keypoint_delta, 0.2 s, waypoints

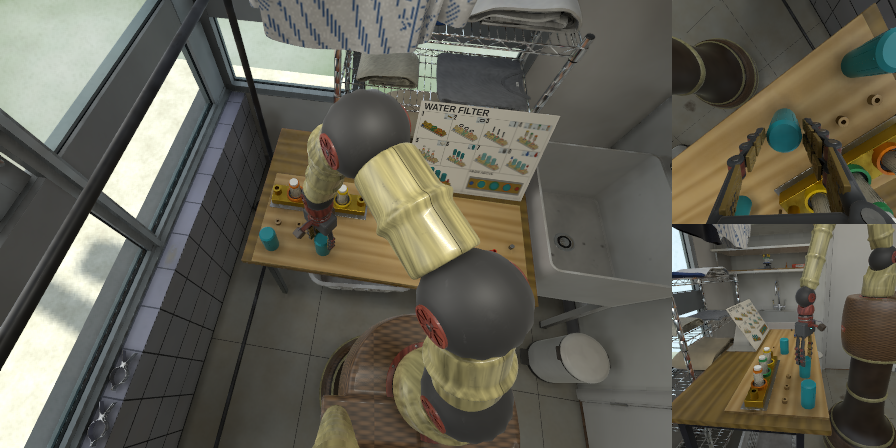R -43 966 420, 0 100 -1, -73 1 68, 60. Base. Camera 1070, 0 90 44, 100 0 0

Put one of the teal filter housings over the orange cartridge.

R500499500472501525526500476 B501501500
